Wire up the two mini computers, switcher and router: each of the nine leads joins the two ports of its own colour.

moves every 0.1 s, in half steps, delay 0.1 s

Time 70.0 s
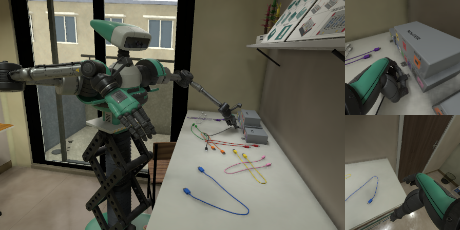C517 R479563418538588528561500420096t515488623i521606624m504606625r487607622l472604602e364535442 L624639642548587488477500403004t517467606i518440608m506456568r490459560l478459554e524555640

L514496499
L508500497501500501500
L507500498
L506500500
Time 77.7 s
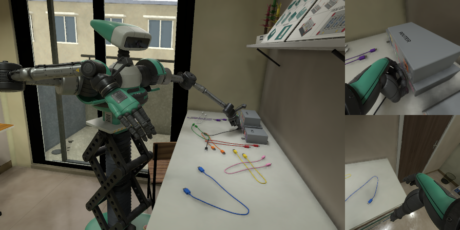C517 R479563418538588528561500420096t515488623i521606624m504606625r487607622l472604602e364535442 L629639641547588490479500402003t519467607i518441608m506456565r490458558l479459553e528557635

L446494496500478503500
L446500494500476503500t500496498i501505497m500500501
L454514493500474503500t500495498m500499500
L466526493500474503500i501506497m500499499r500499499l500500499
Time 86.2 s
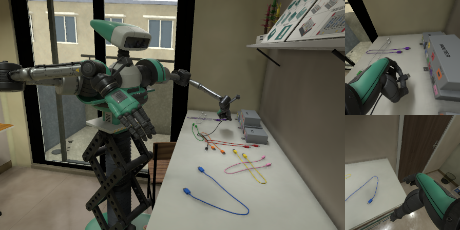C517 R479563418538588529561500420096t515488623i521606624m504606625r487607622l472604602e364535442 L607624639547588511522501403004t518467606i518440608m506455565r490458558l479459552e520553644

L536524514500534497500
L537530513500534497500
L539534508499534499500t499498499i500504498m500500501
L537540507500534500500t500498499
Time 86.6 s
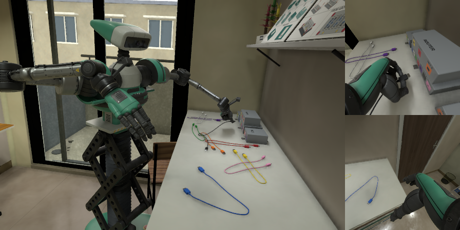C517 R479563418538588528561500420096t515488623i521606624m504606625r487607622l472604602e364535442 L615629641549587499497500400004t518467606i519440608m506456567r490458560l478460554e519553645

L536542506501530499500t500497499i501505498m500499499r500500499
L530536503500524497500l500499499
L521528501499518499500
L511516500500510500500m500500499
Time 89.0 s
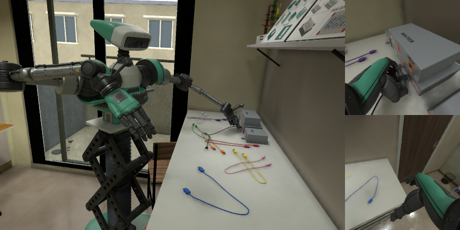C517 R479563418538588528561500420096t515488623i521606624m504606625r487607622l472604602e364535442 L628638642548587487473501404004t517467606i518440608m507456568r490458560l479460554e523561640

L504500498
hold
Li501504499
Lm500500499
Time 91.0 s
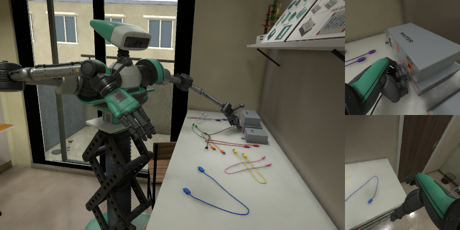C517 R479563418538588528561500420096t515488623i521606624m504606625r487607622l472604602e364535442 L629638642548587487473501404004t517467606i519440608m507456566r490458559l478459553e524561639

Lt501496498i501506498
L503498500506500500500t501491496i501511495m500500501
L503498500513500498500t502485492i503516491
L503498497t502484491i503517490m500500499r500499499
L504500493497500500500t503483491i504517490m500499498l500499499
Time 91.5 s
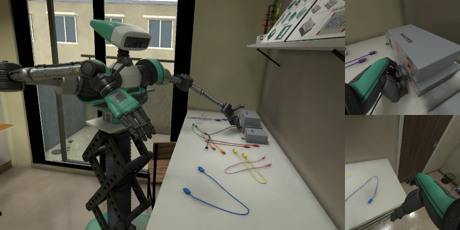C517 R479563418538588528561500420096t515488623i521606624m504606625r487607622l472604602e364535442 L629638642548587491473505404004t517467606i518441608m507456566r490458558l478459552e524561638

L504502493485500502500t502483491m500499498r500499498
L504506496477502504500
L504504498m500500499
L504502501500500500500
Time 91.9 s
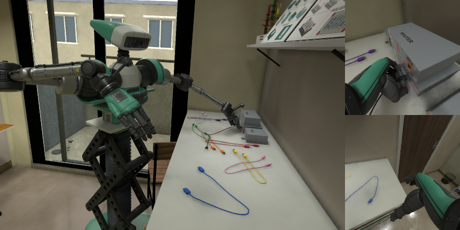C517 R479563418538588528561500420096t515488623i521606624m504606625r487607622l472604602e364535442 L629639642548587484473497404004t518467606i518441608m507455563r490457556l478458551e524561639

L504498498507500498500
L504498496508500500500
L504498496506500500500
hold
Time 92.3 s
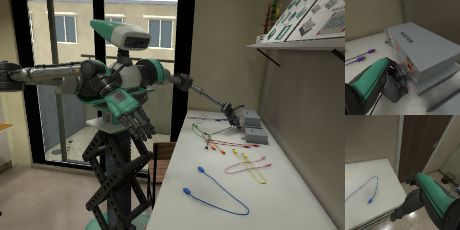C517 R479563418538588528561500420096t515488623i521606624m504606625r487607622l472604602e364535442 L629638642548587486473499404004t517467606i518441608m507455563r490457556l478458551e524561639

hold
hold
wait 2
L503502494500496500500
L501502493500490500500
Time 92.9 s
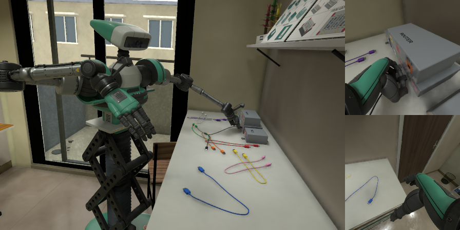C517 R479563418538588528561500420096t515488623i521606624m504606625r487607622l472604602e364535442 L629638642548587487474501404004t517467606i518441608m507455563r490457556l478458551e524561639

L501504493503486500500
L503504491506486500500
L504502493497490500500
L504502493489494500500
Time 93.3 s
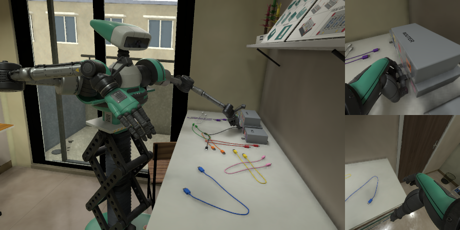C517 R479563418538588528561500420096t515488623i521606624m504606625r487607622l472604602e364535442 L629639641549587494483503401004t518467606i518440609m507455563r490457556l478458551e526563636

L504500496494498500500
L504498496503500500500
hold
hold
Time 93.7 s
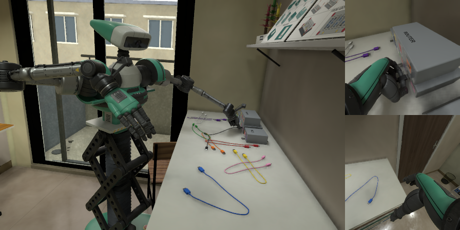C517 R479563418538588528561500420096t515488623i521606624m504606625r487607622l472604602e364535442 L629639641549587493485500401004t518467606i518440609m507455563r490457556l478458551e526563636

hold
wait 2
L503502497500506500500
L504504498501512501500
L504504498508512500500
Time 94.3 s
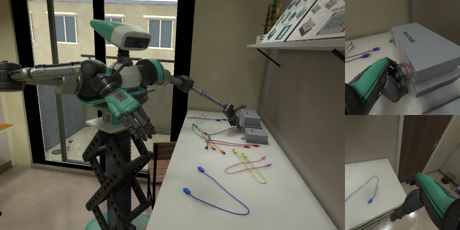C517 R479563418538588528561500420096t515488623i521606624m504606625r487607622l472604602e364535442 L629639641549587492483500402004t518467606i518440608m507455563r490457556l478458551e526563636

L504506498510508498500
L504506498496506502500
L503504497479504505500
L503498497479502505500
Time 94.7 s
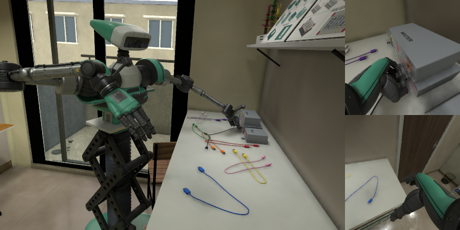C517 R479563418538588528561500420096t515488623i521606624m504606625r487607622l472604602e364535442 L629639641548587489477501403004t518467606i518441608m507455563r490457556l478458551e525563637

L504494496493500502500
L504496496513500498500
L504498496524500495500
L504502496511500497500
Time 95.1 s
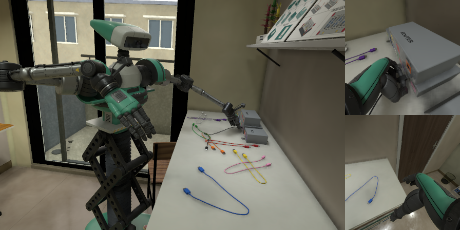C517 R479563418538588528561500420096t515488623i521606624m504606625r487607622l472604602e364535442 L629639642548587490477501403004t517467607i518441608m507455563r490457556l478458551e525562637

L504502496494500500500
L504502496
L504502496496502502500
hold
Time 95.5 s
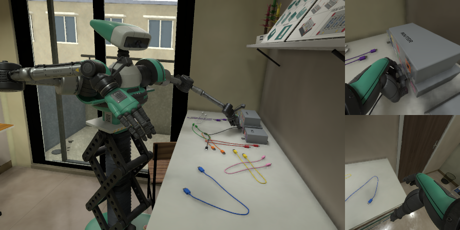C517 R479563418538588528561500420096t515488623i521606624m504606625r487607622l472604602e364535442 L630639641549587490478501403004t517467606i518441608m507455563r490457556l478458551e525563637

hold
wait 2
L504502496
L505504494
L507500495
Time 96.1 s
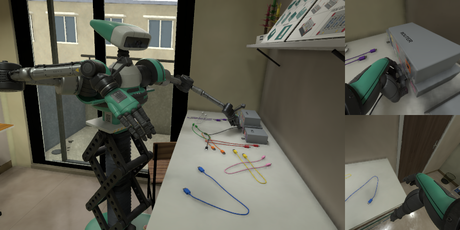C517 R479563418538588528561500420096t515488623i521606624m504606625r487607622l472604602e364535442 L630639641548587489477501403004t517467606i518441608m507455563r490457556l478458551e525563637

L508498494
L508500494
L508504494
L510502493
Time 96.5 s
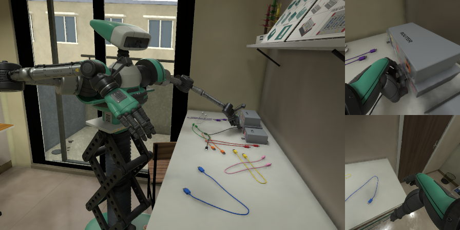C517 R479563418538588528561500420096t515488623i521606624m504606625r487607622l472604602e364535442 L630639641548587490477501403004t517467606i518441608m507455563r490457556l478458551e525563637

L510498493
L512500492
L512504492
L510504493
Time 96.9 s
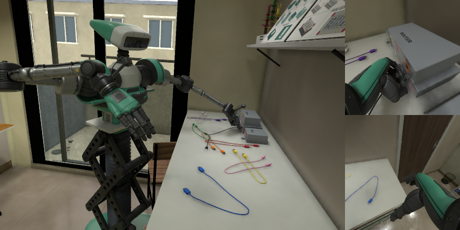C517 R478563418538588528561500420096t515488623i521606624m504606625r487607622l472604602e364535442 L630639641548587490478501403004t516467606i518440608m507455563r490457556l478458551e525563636

L510500493
hold
hold
L511500491
L514500491
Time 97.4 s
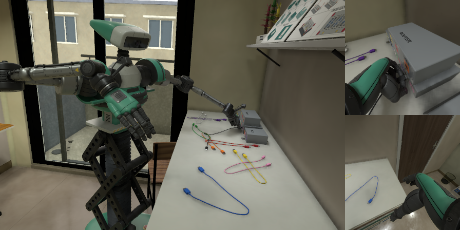C517 R478563418538588528561500420096t515488623i521606624m504606625r487607622l472604602e364535442 L630639641548587490478501403004t516467606i518440608m507455563r490457556l478458551e526564636

L514502491
L514504491
hold
L512500490
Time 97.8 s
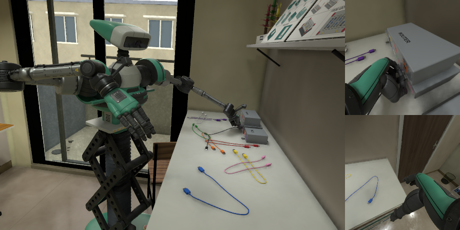C517 R478563418538588528561500420096t515488623i521606624m504606625r487607622l472604602e364535442 L631639641548587490478501403004t515466606i518440608m507455563r490457556l478458551e526564635

hold
hold
hold
hold
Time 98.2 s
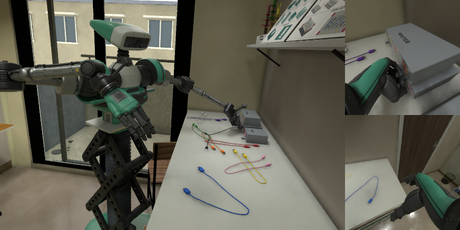C517 R478563418538588528561500420096t515488623i521606624m504606625r487607622l472604602e364535442 L632639641548587490478501403004t515466606i518440608m507455563r490457556l478458551e526564635

hold
hold
L512500490
hold
hold
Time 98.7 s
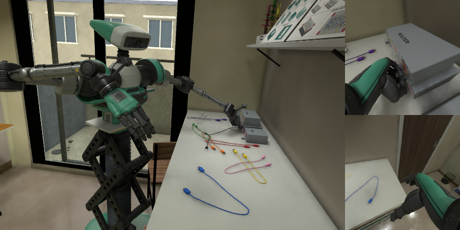C517 R478563418538588528561500420096t515488623i521606624m504606625r487607622l472604602e364535442 L632639641548587490478501403003t515466606i518440609m507455563r490457556l478458551e526564635

hold
hold
L511500488t506484492
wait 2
L508500494t503492496i502509495
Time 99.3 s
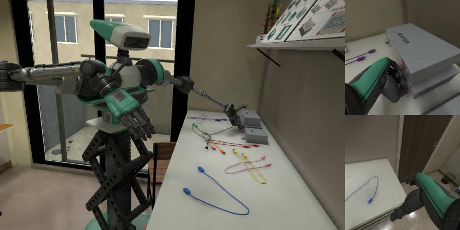C517 R478563419538588528561500420096t515488623i521606624m504606625r487607622l472604602e364535442 L632639641548587490478501403003t516466606i518440608m507455563r490457556l478458551e526565635

L503500500t499500500i500501500
L500500500t499501500i500499500
L500502500500500500500t500502500i500498500
Lt500503500i500498500
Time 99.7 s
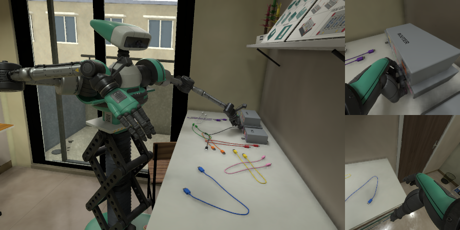C517 R479563418538588528560500420096t515488623i521606624m504606625r487607622l472604602e364535442 L632639641548587489477501403005t515467606i518439609m507455563r490457556l478458551e526564635

L500498500t500503501i500498500
L497486500t499503500i499497500
L492472500t500501500i499497500
L479460497500504500500t501504500i499494499m500501505r500502503l501502503
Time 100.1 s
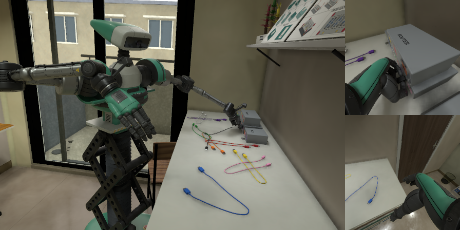C517 R479563418538588528560500420096t515488623i521606624m504606625r487607622l472604602e364535442 L632637641548587489477501403010t515471606i517436609m507455563r490457556l478458551e526563636

L466456490500508500500m500501506r500501503l500501503
L458458480500520500500i500497499m500500506r500502506l500501504
L454466471500530503500t501501500m500500506r500501504
L449472461500536503500m500501505
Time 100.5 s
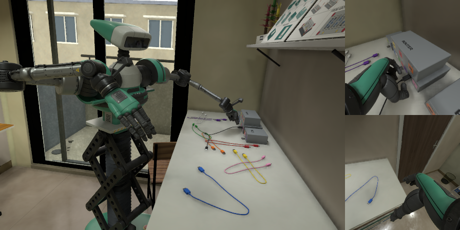C517 R479563418538588528561500420096t515488623i521606624m504606625r487607622l472604602e364535442 L625629639548587486470501405016t516474606i517431608m507456569r490459560l478460555e520554644

L446476453500538503500r500500502l501500502
L443480444500538503500r500500502
L437484439500536503500m500500501r500500502e463458523
L434486433500536503500r500500502l500500501
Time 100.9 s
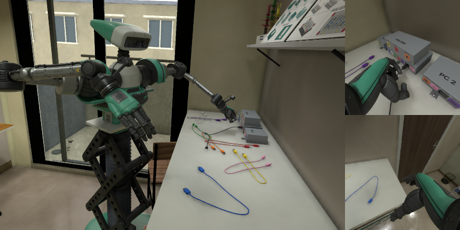C517 R479563418538588528561500420096t515488623i521606624m504606625r487607622l472604602e364535442 L612623627540588474443501418016t517475606i517431607m507457574r490459564l478460557e512542651

L434488428500538500500
L431494425501538501500l500501501
L432496423500536503500
L433498422500536503500
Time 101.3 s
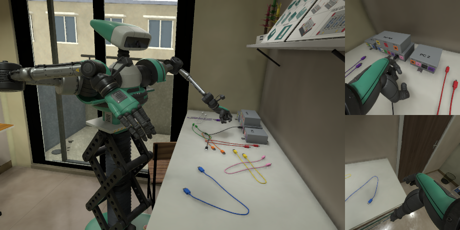C517 R479563418538588528561500420096t515488623i521606624m504606625r487607622l472604602e364535442 L596621611531588465423501436016t517475606i517431607m507457574r490459565l478460559e505535654

L435502423501536501500l501500501
L435506420501536501500
L437506420501536501500
L439510422500536500500
